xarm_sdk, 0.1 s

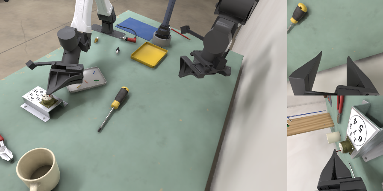R 638 -221 81, 90 38 -20, -18 -10 -98, 0. L 428 182 166, 10 -4 -99, -64 76 -10, 75. Camera 974 135 555, -69 -12 -71, -32 94 15
right.set_servo_cartesian([638.5, -221.2, 80.6, -101.7, -1.3, -67.0])
right.set_gripper_position(0)
left.set_servo_cartesian([427.8, 181.7, 166.3, -174.5, 2.9, -139.7])
left.set_gripper_position(850)

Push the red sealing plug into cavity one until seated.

right.set_servo_cartesian([638.9, -221.1, 77.2, -101.5, -1.3, -67.0])
left.set_servo_cartesian([427.6, 181.5, 166.2, -174.5, 2.9, -139.8])
